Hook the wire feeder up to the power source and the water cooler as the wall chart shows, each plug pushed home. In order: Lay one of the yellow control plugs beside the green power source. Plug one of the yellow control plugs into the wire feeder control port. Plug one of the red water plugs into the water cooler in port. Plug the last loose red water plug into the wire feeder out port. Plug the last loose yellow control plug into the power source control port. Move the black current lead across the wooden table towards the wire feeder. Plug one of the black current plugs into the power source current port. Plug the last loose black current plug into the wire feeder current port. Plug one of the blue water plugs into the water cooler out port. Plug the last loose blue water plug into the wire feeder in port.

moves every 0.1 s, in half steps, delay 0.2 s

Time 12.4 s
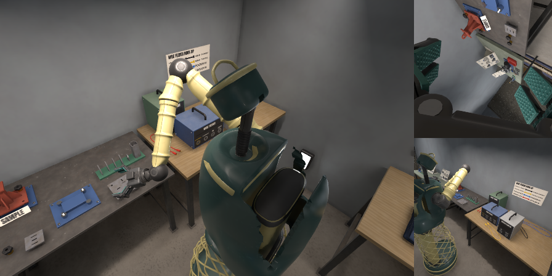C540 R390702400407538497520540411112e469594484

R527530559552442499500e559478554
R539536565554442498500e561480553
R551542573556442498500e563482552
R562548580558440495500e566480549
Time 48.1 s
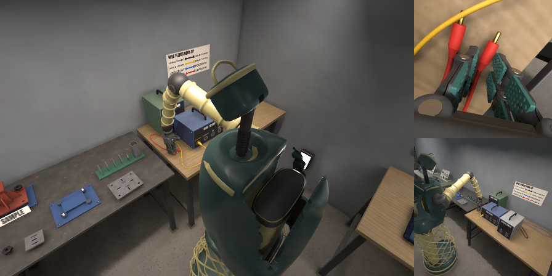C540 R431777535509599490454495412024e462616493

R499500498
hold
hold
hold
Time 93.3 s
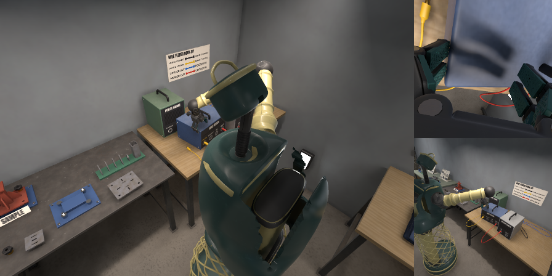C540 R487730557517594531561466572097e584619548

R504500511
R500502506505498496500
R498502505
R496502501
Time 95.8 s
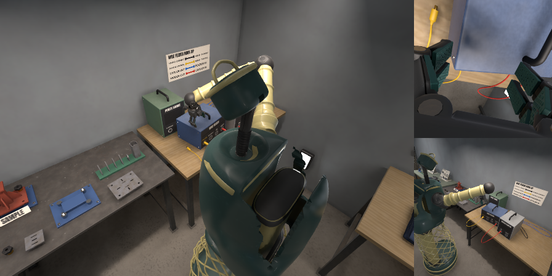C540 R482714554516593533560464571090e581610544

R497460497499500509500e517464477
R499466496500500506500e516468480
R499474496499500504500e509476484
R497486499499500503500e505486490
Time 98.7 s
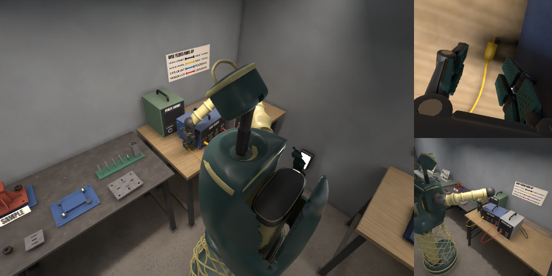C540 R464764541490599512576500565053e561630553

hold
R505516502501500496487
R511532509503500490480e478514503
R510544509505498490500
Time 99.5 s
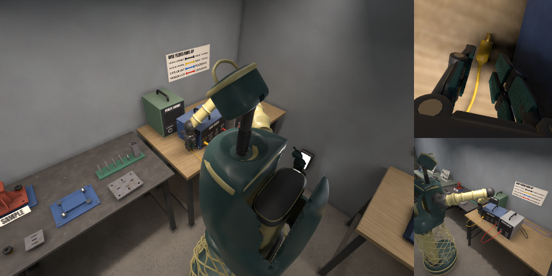C540 R466773543497599515575493566033e554633553

R502514499
hold
hold
hold
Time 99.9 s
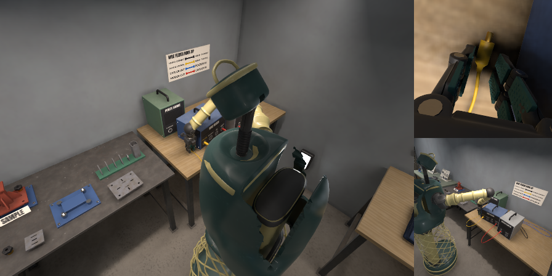C540 R467777543498599515575492566033e551635554

R500502500502500499467
hold
hold
R500502500
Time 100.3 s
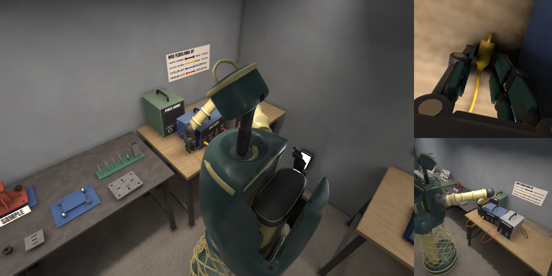C540 R467777543498599515575492566032e551635554

hold
hold
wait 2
R484478497498500501500e504494499
R465456495e496482495
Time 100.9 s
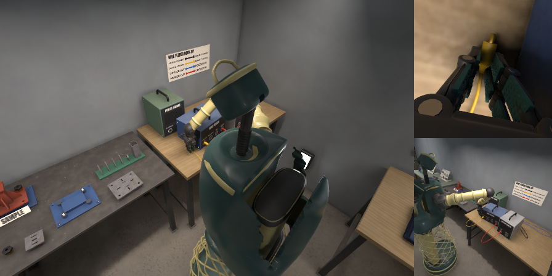C540 R467777543498599516575491566018e551635554

R436458511499500503500e472484493
R413474530499498504500e451498494
R402488540498498505500e443512494
R402494547498498505500e443518494
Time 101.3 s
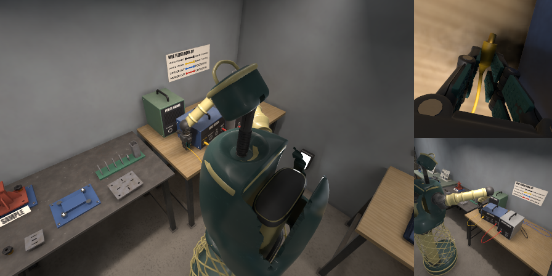C540 R459771544497599515575493566018e548633553

R402494548498498507500e447524495
R404494546498498507500e445528494
R409508542500498506500e442536492
R418524539500498506500e442544492
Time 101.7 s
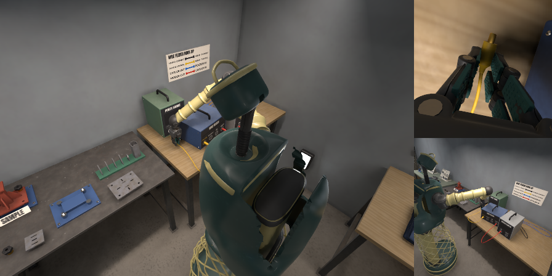C540 R435769555493599512574497567018e536637551

R448540528e460542495
R478544516501500504517e478538499
R494528506
hold
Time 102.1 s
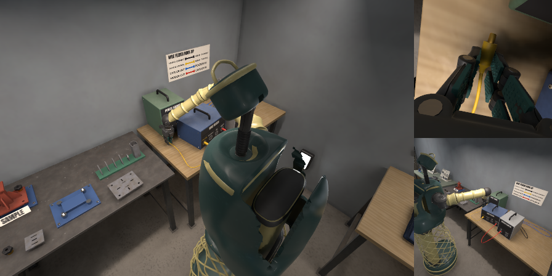C540 R420775562490599510573500568018e524645550

hold
hold
hold
hold
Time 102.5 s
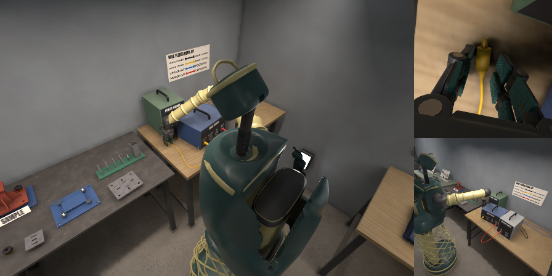C540 R420777563489599511573500568035e523648550

hold
hold
R501476497501514497500
R504454499502530495507
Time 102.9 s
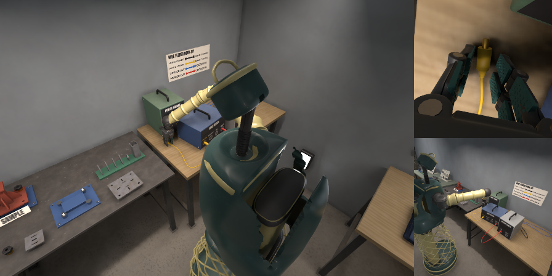C540 R420777563489599511573500568035e523648550

R503438497505546496500e487450487
R508438497509560501512e491444486
R508440499508566510500e507442489
R508444504505564520507e522454497
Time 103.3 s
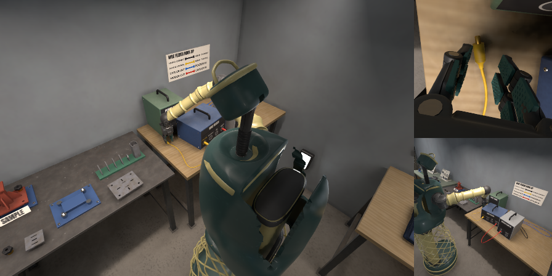C540 R421767563495599516589497546045e521641548

R511452507502560525500e537462502
R511456507502554529505
R509462507500546532500
R506466506500540530505
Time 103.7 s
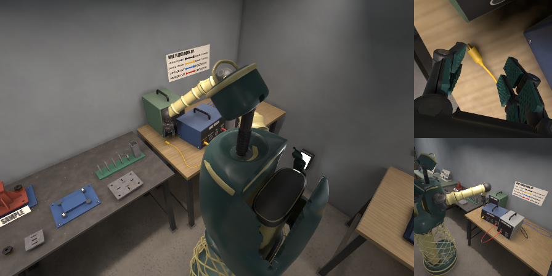C540 R423756564488597523599512500061e526630547

R506468506499536528500e547486507
R509468507498534526506e549492508
R511466509498534526500e547492507
R512464511496534520512e542490505
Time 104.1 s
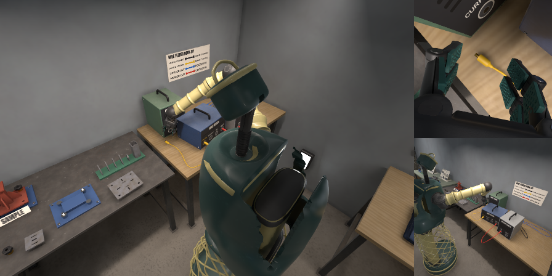C540 R425748565475592529589534470072e536624548

R518454515490530508500e534484501
R524444519485522493505e526476495
R527444522480514477500e511480494
R526452521476506468500e494492496
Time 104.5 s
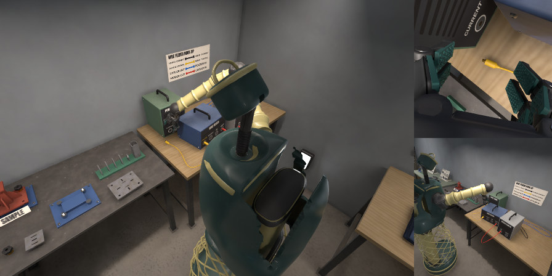C540 R428739569472591531576540448089e545622549

R522462516476502468500
R519470512478502472500
R519476512478502474500
R519476512481502475500
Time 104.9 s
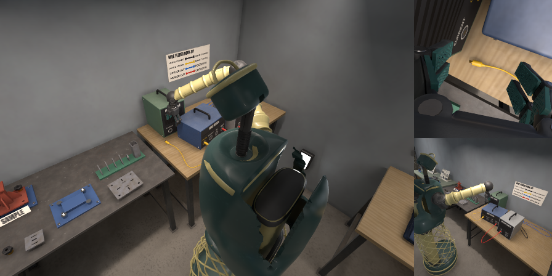C540 R434729573494599515578515440090e546619548

R520474516481502475500e472510499
R524474519478502474500e471518502
R530476526478500474500
R533482529480500477500
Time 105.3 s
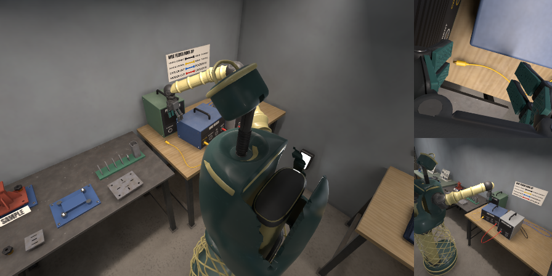C540 R439723577512599500577490437090e541620548

R532492531486500484500
R529506528492498488500
R517522519e493520504
R506530511499500496500e494526506
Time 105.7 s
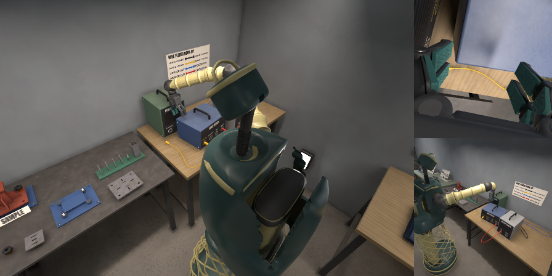C540 R445720583525596488575472440090e536624548

R501520504e492514503
hold
hold
hold
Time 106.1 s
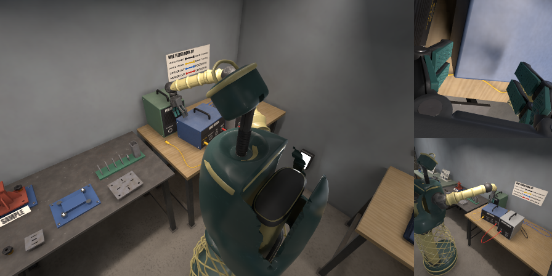C540 R448726586529595485574468441090e535628549

R499500498
hold
R500502500
hold
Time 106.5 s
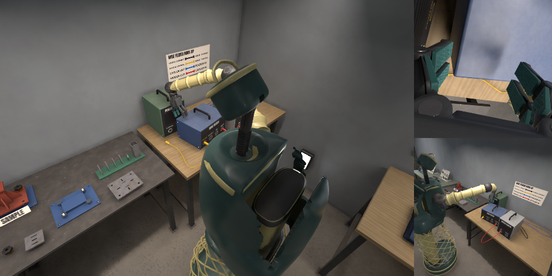C540 R448725585529595486574469441090e534627549

hold
R499520498
R501538497
R505536496
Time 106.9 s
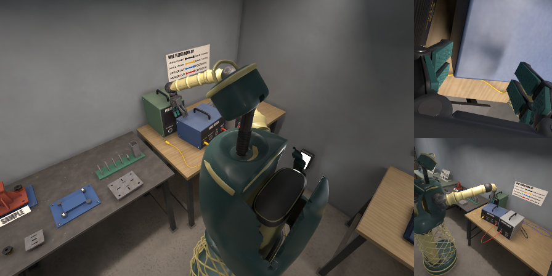C540 R448726586529595486574469441090e534628549

R506524494
R509510490e515508506
R509500490e518502504
R509496490
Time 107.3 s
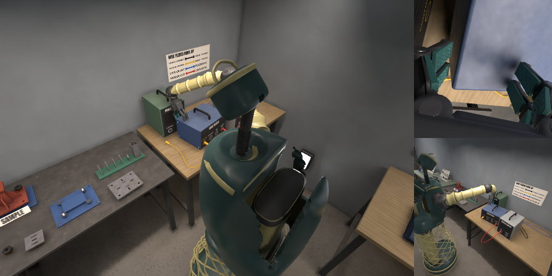C540 R449733585529595486574468441090e534630549

R509494489500500500500
R510492486
R514490485
R513488483
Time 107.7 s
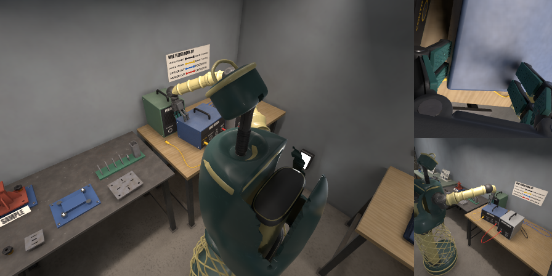C540 R450733584528595486574470440093e537630550

R514486480497496499506
R518486479
R521486476
R522484473496492499500
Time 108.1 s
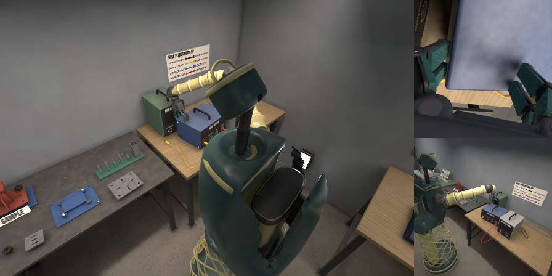C540 R450733583528595487573470438095e538629550

R524486471495492498500
R526488470494492496500
R526490470496490495490
R523490469496490495500
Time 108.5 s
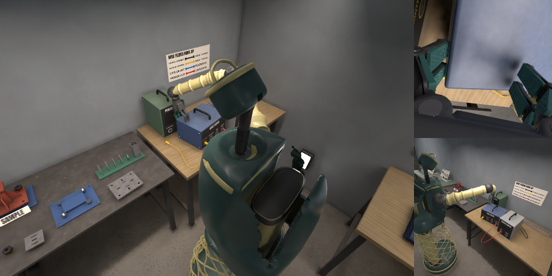C540 R451733582526596488575472440096e540627550

R525492468
R529492467494490494496
R529492467494490494500
R529494467494490494500
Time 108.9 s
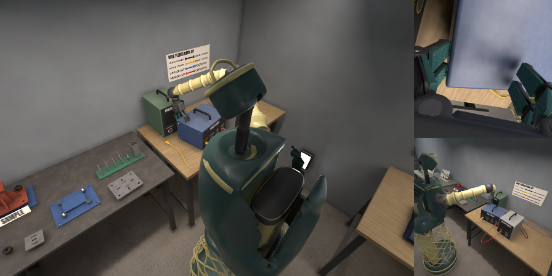C540 R452732580526596489577472442094e541626550

R529494469494490494500e511504502
R529494469496490493500e511502502
R529494469496490493500
R530494471
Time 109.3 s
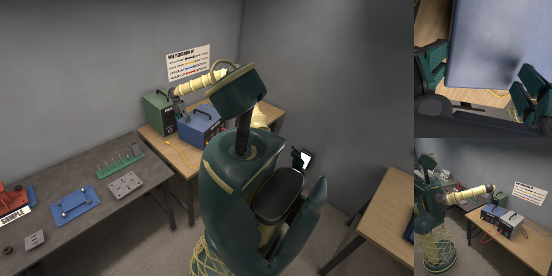C540 R453732577527596490578472445098e543625550

R529496473494492496500
R529496473494492494500
R531496472496492493500
R531496472496490493500
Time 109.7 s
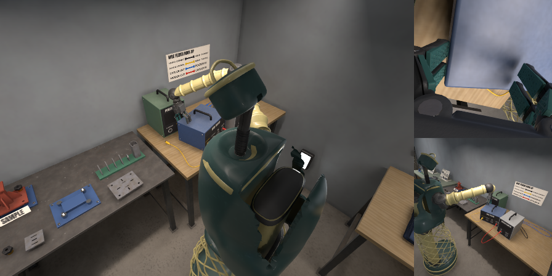C540 R454732575526596491580473447097e545624550

R532496470
R532496470497490492500
R533496472495490491500
R532498476496492493500
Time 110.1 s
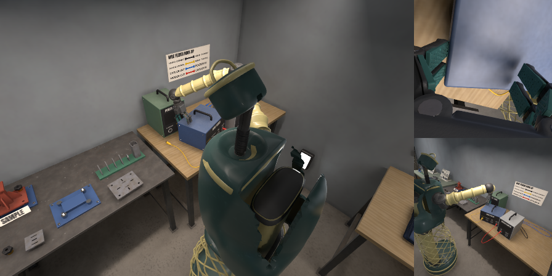C540 R455732572527596491582473450097e546624550

R529498479
R530498477496494493500e507502502
R533498474496492493500e510504503
R534498471496490493500e509500501
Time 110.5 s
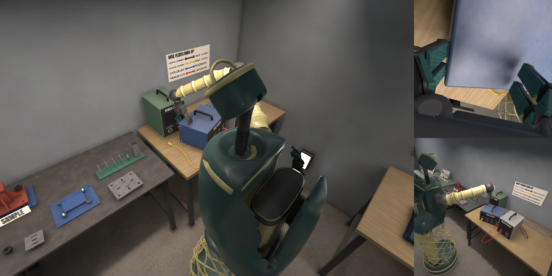C540 R457732571527596492584472452097e548623550

R534498471495490491500e506500500
R533498474495492491500e507502502
R534498476496492493500
R533498478497494492500
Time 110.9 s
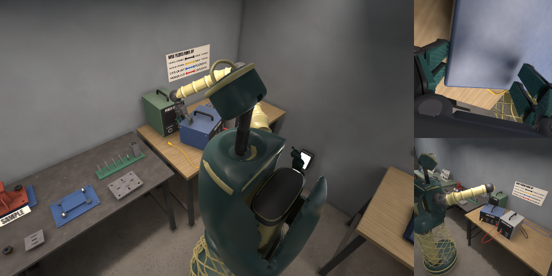C540 R458731568528596493585472456097e549622550

R533498478497494491500
R535498478497492492500
R536498475497492492500
R536498475497492492500
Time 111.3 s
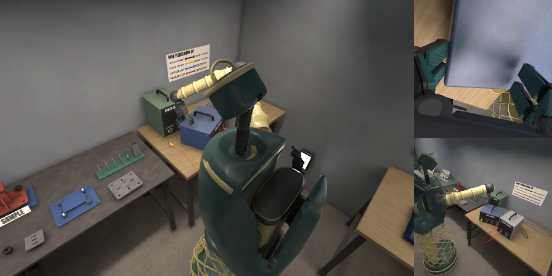C540 R459731566528596494586472458098e551622550

R536500477497492492500
R538498476497492492500
R538498476495492491500
R538498476495492491500
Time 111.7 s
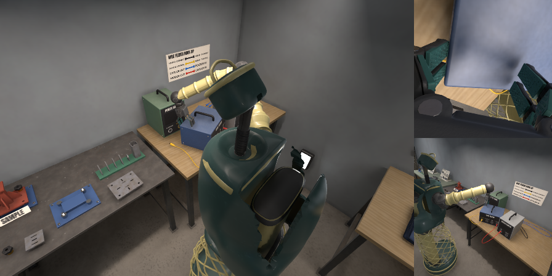C540 R461731564527596495588473460098e552621550

R536500481497494492500
R533500484497496492500
R535500484497494492500e509504501
R536500481e513504502
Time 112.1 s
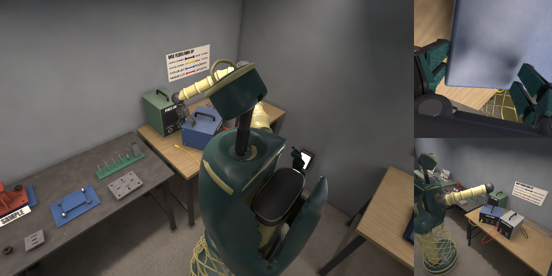C540 R463731562528596496589473464097e554620550

R539500478497492491500e507504502
R537498479e504500501
R536498481497494491500e502498499
R528500490497496492500
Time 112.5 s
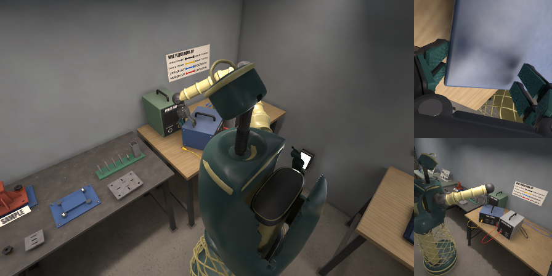C540 R464731560528596497590473466097e556621550

R524500496
R518500498
R515500499497498492504
R511502502
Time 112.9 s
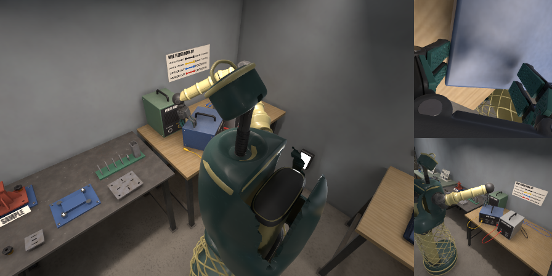C540 R465731559528596497591472468096e556620550

R508502504
R506502504
R501502504
R497502503
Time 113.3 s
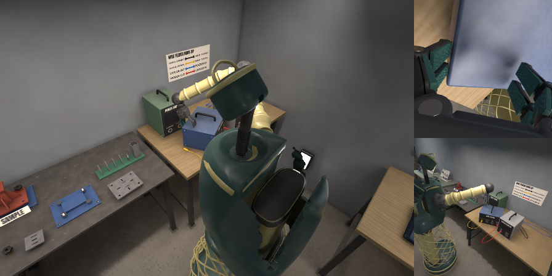C540 R464731560530595496590471469092e554620549

R494502502
R490498501
R488494502
R490490501
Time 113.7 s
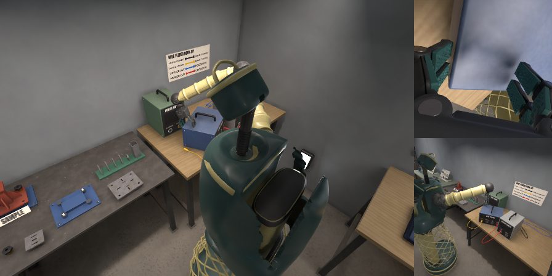C540 R463731561531595496590469469090e552620549

R491484503e500500500
R491472503
R494464502
R494458502
